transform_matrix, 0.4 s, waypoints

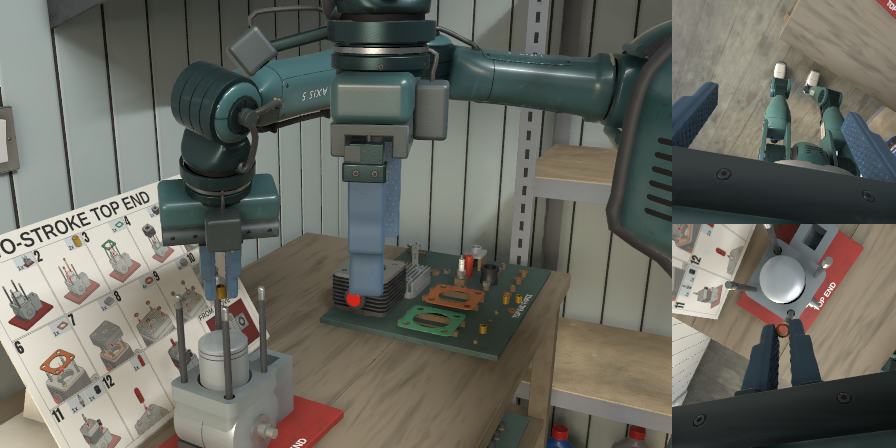R 540 -11 241, 13 -29 -95, -91 -41 1, 11. L 357 179 359, 0 0 -100, 0 -100 0, 110. Base. Camera 307 642 516, 16 -94 -29, -99 -17 0
right matrix: 0.393 -0.911 0.128 0.540 -0.862 -0.413 -0.294 -0.011 0.320 0.005 -0.947 0.241; gripper: 0.011
left matrix: 1.000 0.002 0.000 0.357 0.002 -1.000 0.000 0.179 0.000 0.000 -1.000 0.359; gripper: 0.110
base: 0.000 0.000 0.000

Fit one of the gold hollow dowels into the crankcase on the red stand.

right matrix: 0.388 -0.911 0.142 0.538 -0.859 -0.413 -0.303 -0.015 0.334 -0.004 -0.943 0.172; gripper: 0.008
